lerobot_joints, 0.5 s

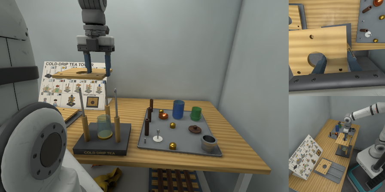R joints -40 0 122 1 58 0, 342 242 299, -1 1 -100, 64 -77 -1, 55. Torso joints 496. Base. Camera 67 -223 414, 69 62 -37, 67 -74 2
{"j1.pos": -40.3, "j2.pos": -0.1, "j3.pos": 122.1, "j4.pos": 0.7, "j5.pos": 58.0, "j6.pos": 0.1, "grip.pos": 50, "t1.pos": 495.5, "forward.pos": 0.0, "left.pos": 0.0, "turn_left.pos": 0.0}

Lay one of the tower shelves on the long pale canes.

{"j1.pos": -32.2, "j2.pos": 1.8, "j3.pos": 122.9, "j4.pos": 0.2, "j5.pos": 55.1, "j6.pos": -8.7, "grip.pos": 41, "t1.pos": 495.6, "forward.pos": -0.1, "left.pos": 0.0, "turn_left.pos": 0.0}
